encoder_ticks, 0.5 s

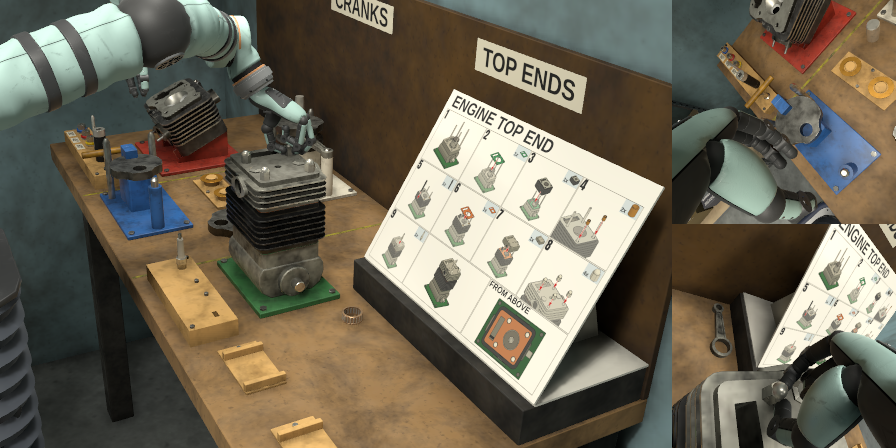R joints 114 22 -106 64 115 -99 142, 612 -39 991, -1 0 -100, 70 -72 0, 0, tips 10 31 90, 16 48 91, 6 37 52. L joints 119 73 -104 112 -107 104 -67, 455 229 1047, -1 -42 -91, 0 -91 42, 32, tips 13 -16 105, 20 -61 105, 5 -62 105. Torso joints 238. Base. Camera 96 -1165 1477, 42 79 -44, 89 -46 2
3347,2295,847,2778,3353,926,3659,0,10,31,90,16,48,91,6,37,52,3406,2882,866,3318,836,3232,1285,32,13,-16,105,20,-61,105,5,-62,105,238,0,0,2048

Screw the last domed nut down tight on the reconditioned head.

3333,2328,873,2830,3256,998,3552,7,13,23,92,15,56,92,6,35,60,3405,2881,866,3315,836,3231,1283,33,12,-16,105,20,-61,106,5,-62,105,238,0,0,2048
